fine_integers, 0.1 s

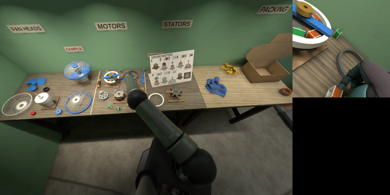R 576 558 51, 0 0 -100, 89 46 0, 10, tips 15 29 124, 16 64 125, 6 44 71, -10 40 62, -21 39 56. Base. Camera 8 180 874, 49 17 -85, 33 -94 0
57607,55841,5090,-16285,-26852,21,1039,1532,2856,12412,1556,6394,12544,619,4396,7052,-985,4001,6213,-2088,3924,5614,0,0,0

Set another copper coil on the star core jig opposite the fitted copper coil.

57614,55591,11129,-16343,-26811,24,0,1624,4139,12051,1734,5073,12143,619,4398,6750,-987,4003,5946,-2015,3972,5497,0,0,0
